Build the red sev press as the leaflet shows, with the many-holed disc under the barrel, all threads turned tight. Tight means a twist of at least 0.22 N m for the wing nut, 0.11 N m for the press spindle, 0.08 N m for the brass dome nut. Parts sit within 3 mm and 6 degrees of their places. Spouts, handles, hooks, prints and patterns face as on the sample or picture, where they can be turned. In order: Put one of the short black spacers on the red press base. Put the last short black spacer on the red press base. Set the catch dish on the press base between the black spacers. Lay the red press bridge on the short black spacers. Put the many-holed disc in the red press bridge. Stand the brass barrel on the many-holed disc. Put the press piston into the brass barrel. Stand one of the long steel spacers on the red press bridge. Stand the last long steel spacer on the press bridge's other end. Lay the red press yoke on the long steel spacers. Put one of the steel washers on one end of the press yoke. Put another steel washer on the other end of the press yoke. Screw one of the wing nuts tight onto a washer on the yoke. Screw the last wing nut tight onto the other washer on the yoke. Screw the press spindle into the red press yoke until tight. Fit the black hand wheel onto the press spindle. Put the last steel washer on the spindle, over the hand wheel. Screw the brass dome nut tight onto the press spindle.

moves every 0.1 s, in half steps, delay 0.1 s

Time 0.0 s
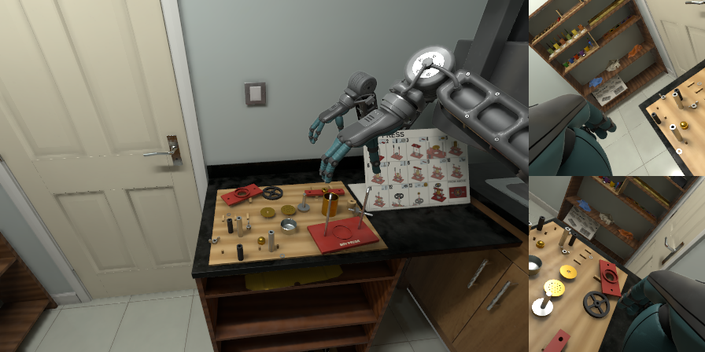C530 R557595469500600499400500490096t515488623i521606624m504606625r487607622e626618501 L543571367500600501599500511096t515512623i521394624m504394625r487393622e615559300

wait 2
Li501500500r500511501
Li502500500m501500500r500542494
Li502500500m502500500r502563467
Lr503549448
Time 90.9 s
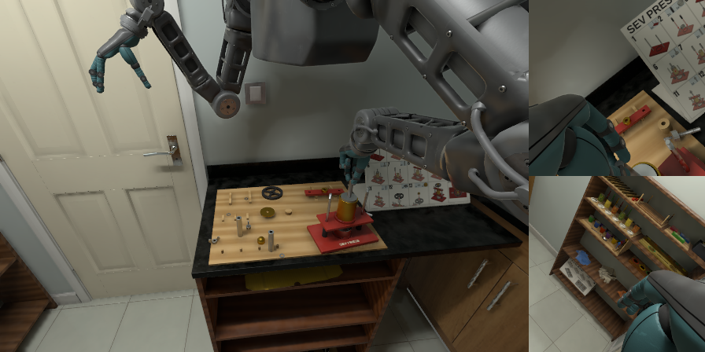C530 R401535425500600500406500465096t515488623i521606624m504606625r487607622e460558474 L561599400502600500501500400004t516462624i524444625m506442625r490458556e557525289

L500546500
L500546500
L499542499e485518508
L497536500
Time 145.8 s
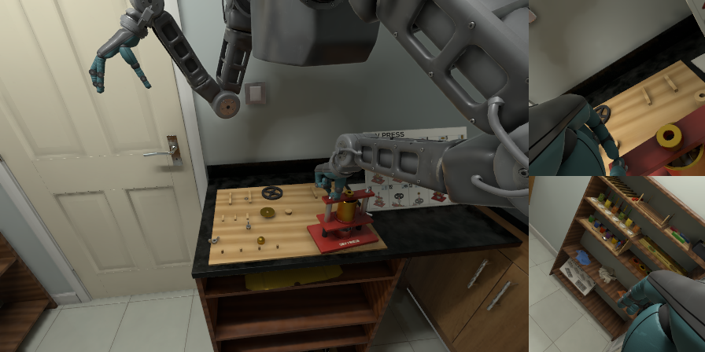C530 R401535425500600499406500465096t515488623i521606624m504606625r487607622e460558474 L545610397501600500527500404003t517467607i518442608m506455565r490458557e561526292

L500512500i501504497e497506503
Lt500499499i500501499
Lt500501500i500499500
Lt500504500i500497500
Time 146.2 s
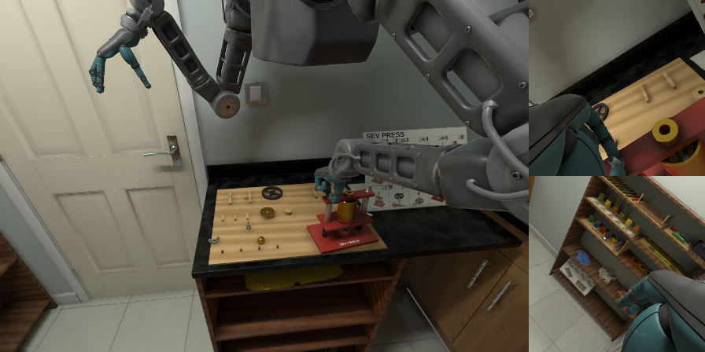C530 R401535425500600499406500465096t515488623i521606624m504606625r487607622e460558474 L545612397501600500527500404004t517467607i518442608m506455565r490458557e561526292

Lt500506500i499495500
Li499492500m500501504r500501504
Lm500501507r500501505
Lm500501507r500501506
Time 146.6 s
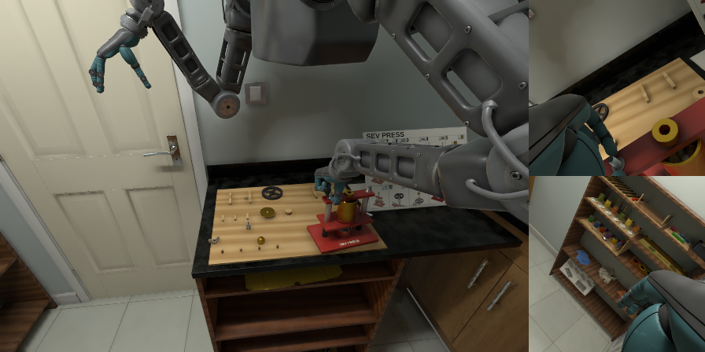C530 R401535425500600499406500465096t515488623i521606624m504606625r487607622e460558474 L545612397501600500527500404012t517473607i517435608m506456567r490459559e561526292

Lm500500505r500501505
hold
Lr500500502
Lm500500501r500500501
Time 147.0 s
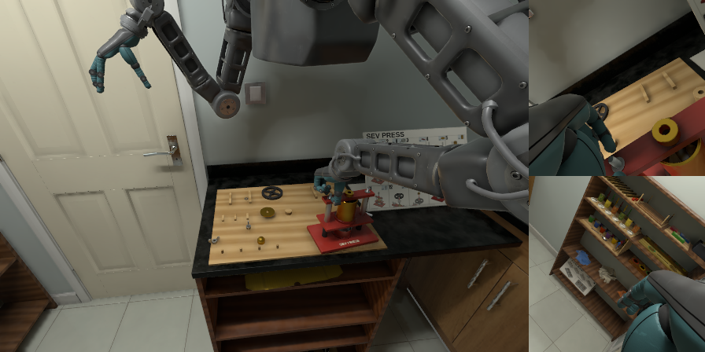C530 R401535425500600499406500465096t515488623i521606624m504606625r487607622e460558474 L545612397501600500527500404014t517473607i517433608m506456574r490460566e561526292

hold
L500498500
L500484500t500499499
L500468500
L500458500
L500460500
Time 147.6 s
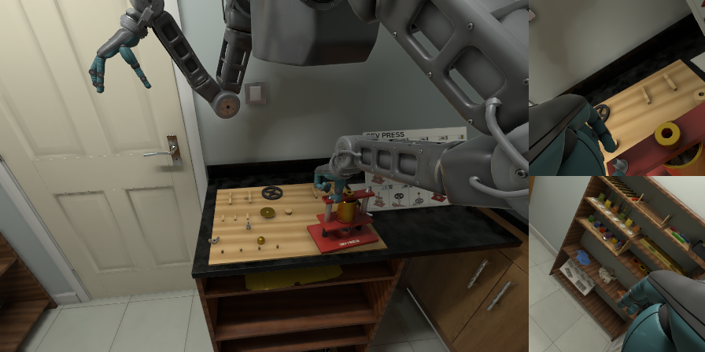C530 R401535425500600499406500465096t515488623i521606624m504606625r487607622e460558474 L545608397501600500527500404013t517473606i517433608m506456574r490460566e561524291

L500474500
hold
hold
hold
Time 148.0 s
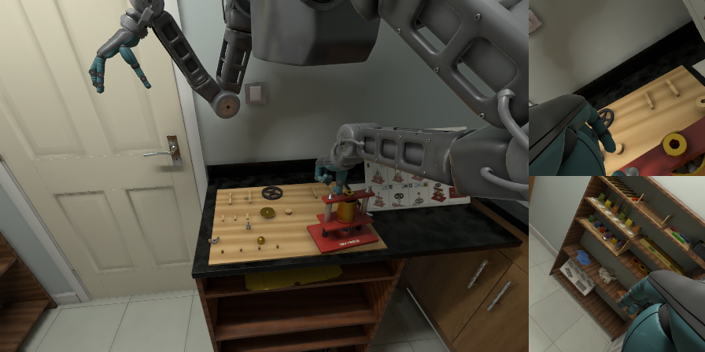C530 R401535425500600499406500465096t515488623i521606624m504606625r487607622e460558474 L545604397501600500527500404013t517473606i517433608m506456574r490460566e562523290

hold
Lt501502504i500496505m500500504
Lt501513514i500484515m499495523
Lt500527518i502471516m498472544
Lt498533512i503471509m497448543
Lt499525503i506480501m499446525
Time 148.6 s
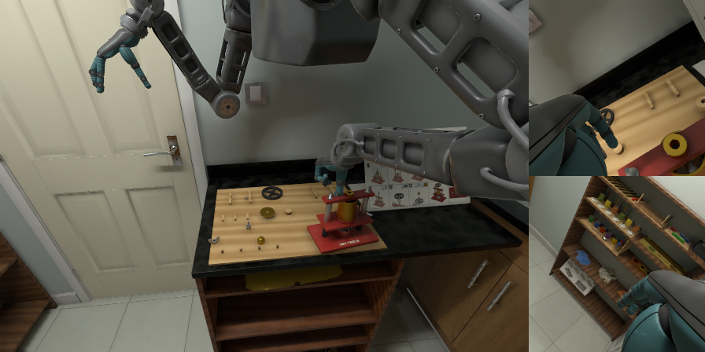C530 R401535425500600499406500465096t515488623i521606624m504606625r487607622e460558474 L545604397501600500527500404053t518493623i518408625m504441612r490460566e562523290

Lt498512498m503468505
Lt498505498i503497499m503485499
hold
hold
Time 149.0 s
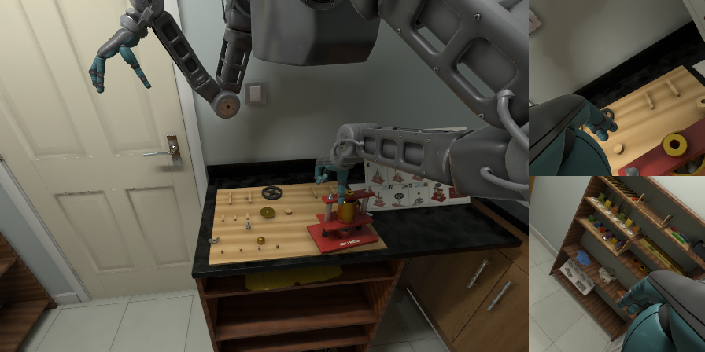C530 R401535425500600499406500465096t515488623i521606624m504606625r487607622e460558474 L545604397501600500527500404096t515511623i523396625m506396625r490460566e562523290

Lt500501500
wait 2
L487500504500490500500t500493501i501502500m500505500
L468504507499478501500t500482501i501511500m500513500
L441516515499462501500m500513501
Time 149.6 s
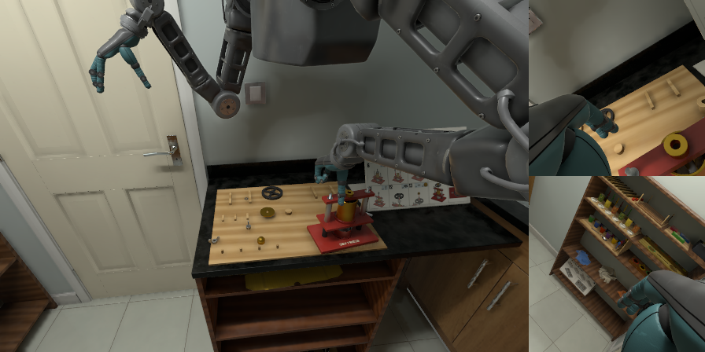C530 R401535425500600499406500465096t515488623i521606624m504606625r487607622e460558474 L543604397501600500531500405094t515508624i524400626m506397625r490460566e563524291

L420532518501450501500t500486501i500507499m500513501
L408546521501444501500t500486500i500509499m500512500
L407554519500442500500t500486501i500511500m500512500
L408558521500442500500t500488500i500511500m500512500
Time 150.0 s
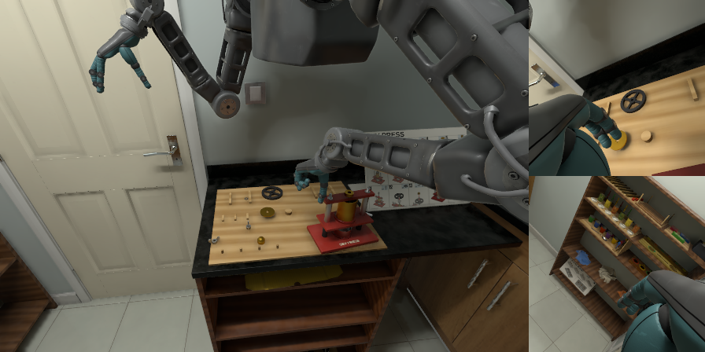C530 R401535425500600499406500465096t515488623i521606624m504606625r487607622e460558474 L527611401501600501561500421058t515488624i524413625m506415625r490460566e566533301

L408560521499442501500t500490500i500512500m500512500e510558583
L408560521499442501500t500493500i500512500m500511500e505556589
L408560521500442503500t500498500i500505500m500506500e501554596
L411560521501442501500t500498500i500505500m500503500
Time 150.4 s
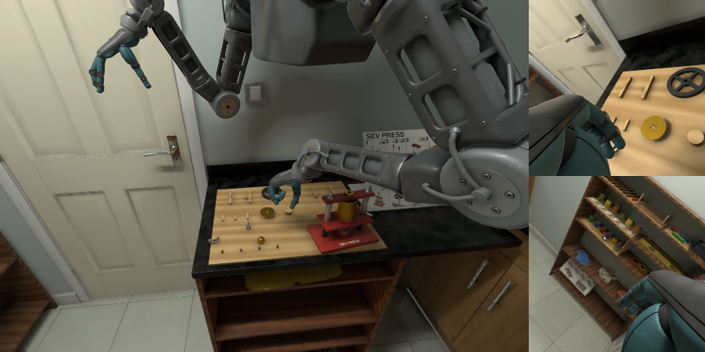C530 R401535425500600499406500465096t515488623i521606624m504606625r487607622e460558474 L508623406500600500588500452032t515476625i524428626m506430626r490460566e567545319

L411558521500442500500t500496499m500502499
L411556521500442500500t500500499i500501500m500501500
L415554520499446501500t500501500i500501500
L435542515499458501500t500501500
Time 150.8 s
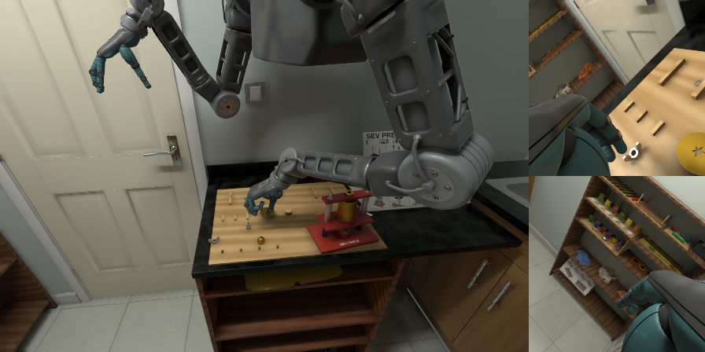C530 R401535425500600500406500465096t515488623i521606624m504606625r487607622e460558474 L489635411500600501600500490028t515474624i524431626m506432625r490460566e564553342

L456528510500472500500
L480514502500486500500
hold
hold
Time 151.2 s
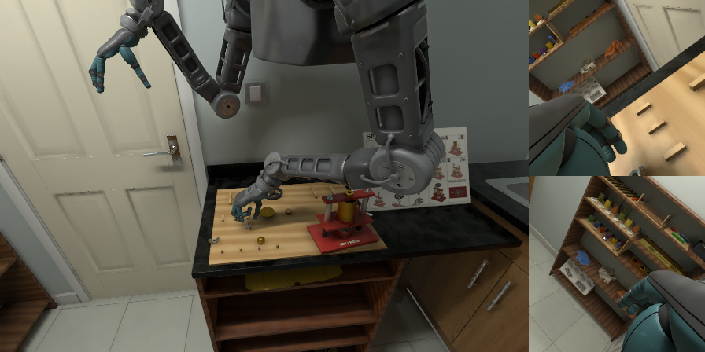C530 R401535425500600500406500465096t515488623i521606624m504606625r487607622e460558474 L481640413500600501600500508028t515475624i524432626m506432626r490460566e561555350

L500500500
hold
L500508500
L500520500
L500534500
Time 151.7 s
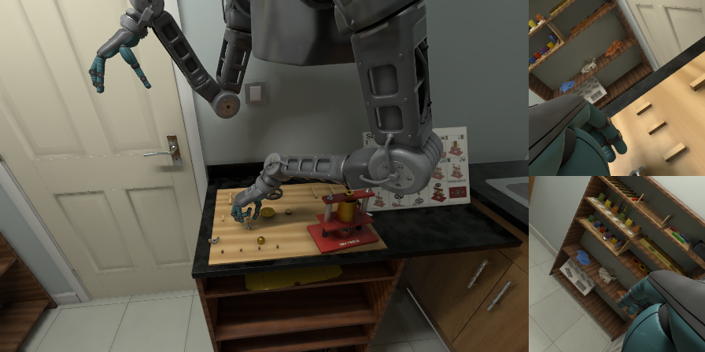C530 R401535425500600499406500465096t515488623i521606624m504606625r487607622e460558474 L481642413500600500600500508028t515475624i524432626m506432626r490460566e560556350

L500542500
L499534499
L500520500t500496501i500506500m500506500e487506498
L500508500
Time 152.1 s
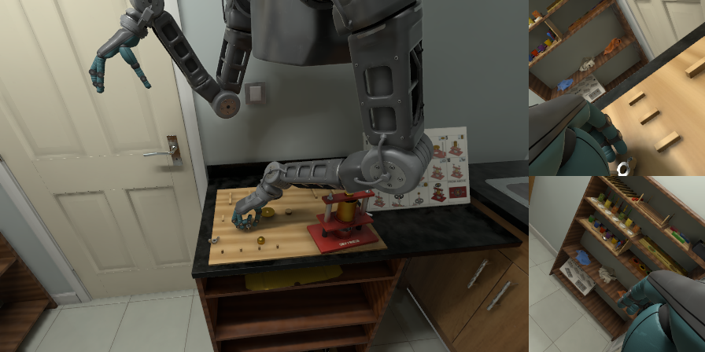C530 R401535425500600500406500465096t515488623i521606624m504606625r487607622e460558474 L481649413500600501600500508026t515474624i524433626m506433626r490460566e557557351

L501506499t500496500i500506500m500506500
L500502500t500494500i500506500m500506500
Lt500494500i500506500m500506500
Lt500495500i500505500
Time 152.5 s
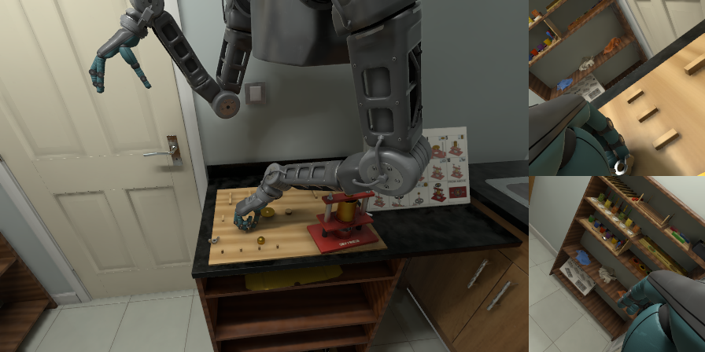C530 R401535425500600499406500465096t515488623i521606624m504606625r487607622e460558474 L481649412500600501600500508012t515468625i524441626m506441626r490460566e557557351

Lt500497499i499502499m500502499
Lt501490496i499504498m500504497r500500499
Lt501484494i498507497m499507496r500500497
Lt502482494i498509497m499508496
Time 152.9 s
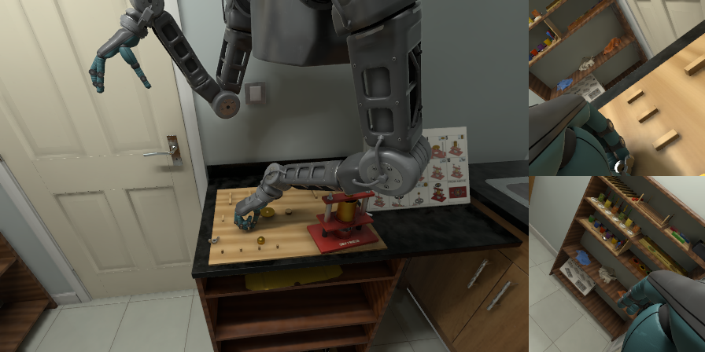C530 R401535425500600499406500465096t515488623i521606624m504606625r487607622e460558474 L481649412500600501600500508009t515466624i524442625m506442625r490460564e557557351

Lr500500497
L500498500t502484495r500500497
L500488500
L500472500r500500497
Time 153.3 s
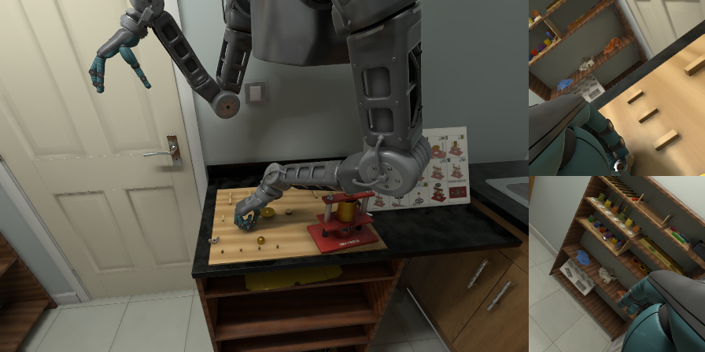C530 R401535425500600499406500465096t515488623i521606624m504606625r487607622e460558474 L481649413500600501600500508008t515465624i524442626m506443625r490460561e557557351

L500440500
L500410500r500499497
L500392500
L500386500e529484482
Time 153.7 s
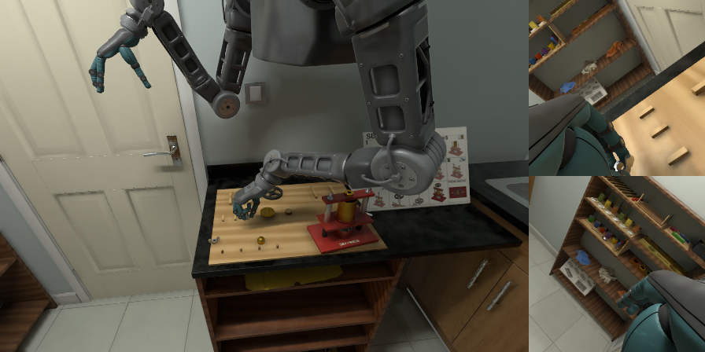C530 R401535425500600499406500465096t515488623i521606624m504606625r487607622e460558474 L481632413500600501600500508008t515465624i524442626m506443625r490459557e563554348

L500384500t501485495i498510496r500499499
L500390500
L500414500
L500440500i499509497r500499499
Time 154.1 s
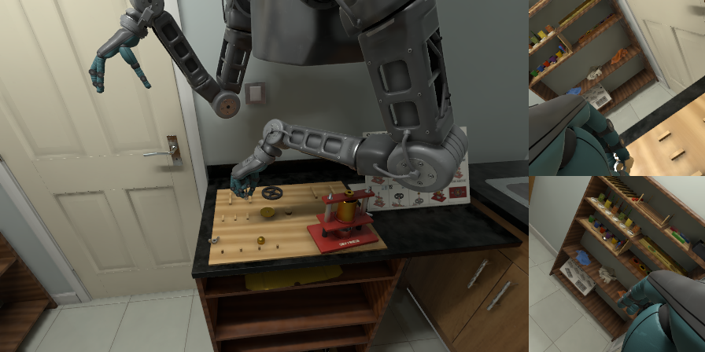C530 R401535425500600499406500465096t515488623i521606624m504606625r487607622e460558474 L481611413499600501600500508008t514465624i523443625m506443625r490458556e568552347

L500470500
hold
hold
Lt502490497i498505498m500505498
B499500500
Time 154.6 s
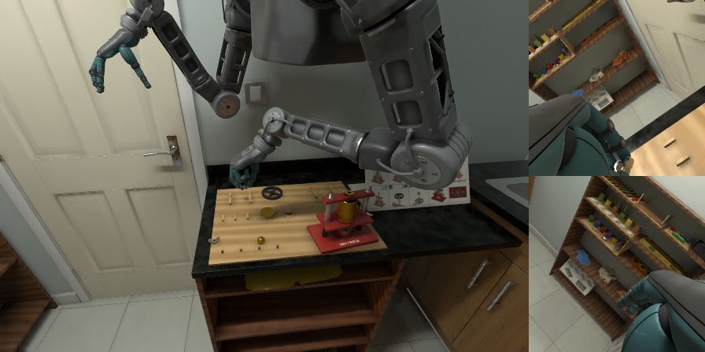C530 R401535425500600499406500465096t515488623i521606624m504606625r487607622e460558474 L481607413499600501600501508007t514465624i524443625m506443625r490457556e569551347

B493502504
B483505510
B470508518
B457511525
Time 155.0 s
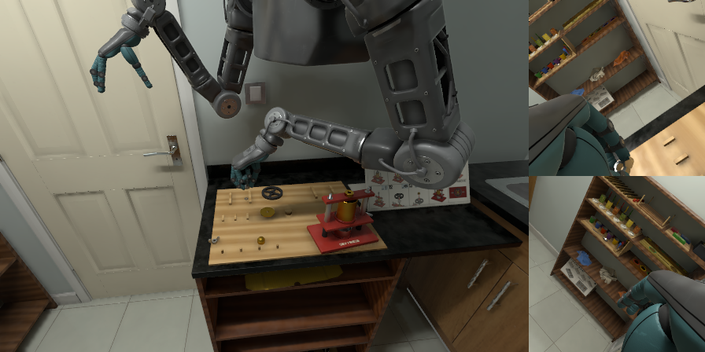C530 R405535423500600499407500464096t515488623i521606624m504606625r487607622e465558473 L485607412499600500600501510008t514466624i524443625m506442625r490457556e577551349

B447515531
B441519535
B437521537
B436523538
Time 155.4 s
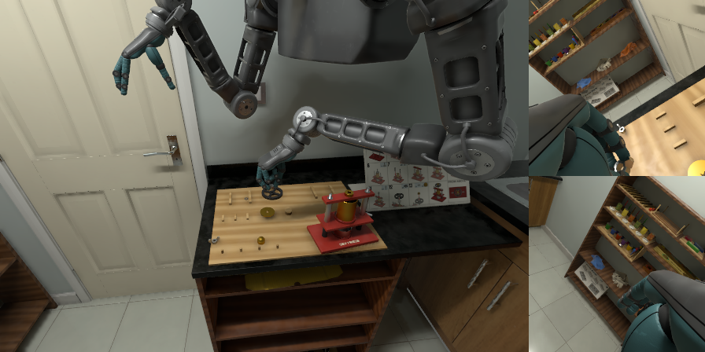C530 R428535415500600500410500456096t515488623i521606624m504606625r487607622e483558470 L508607412499600500598500518008t514466624i524443625m506442625r490457556e607551357

B438525538
B442525536
B449523532
B458521527
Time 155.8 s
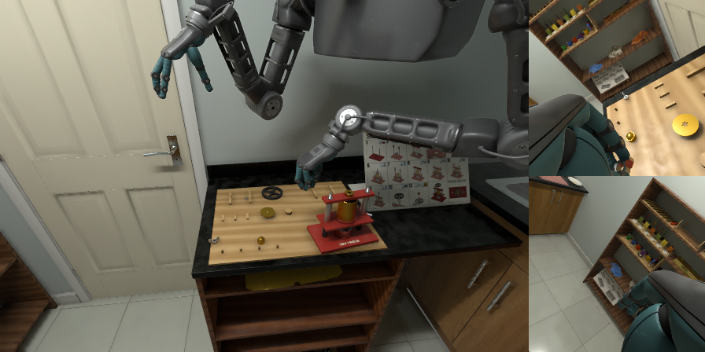C530 R455535406500600500416500446096t515488623i521606624m504606625r487607622e504558466 L536607411499600500596501529008t514466624i524443625m506442625r490457556e638551366

B468517521
B480511514
B491505506
hold
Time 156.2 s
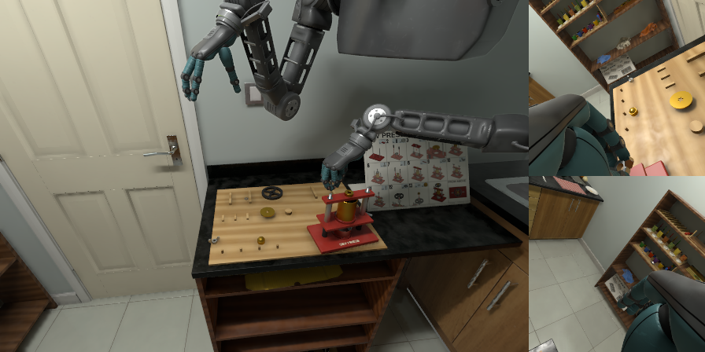C530 R470536401500600500419500442096t515488623i521606624m504606625r487607622e513558464 L550607411499600500594500534008t514466624i524443625m506442625r490457556e651551370

hold
hold
hold
hold
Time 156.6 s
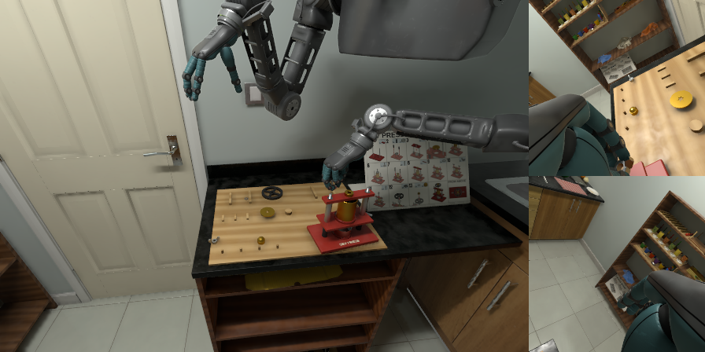C530 R469535401500600500419500442096t515488623i521606624m504606625r487607622e512558464 L549607410499600500594501534008t514466624i524443625m506442625r490457556e651551370

L511492498500506500500
L527484494500514500500
L556478490500526500500
L576476488500536500500
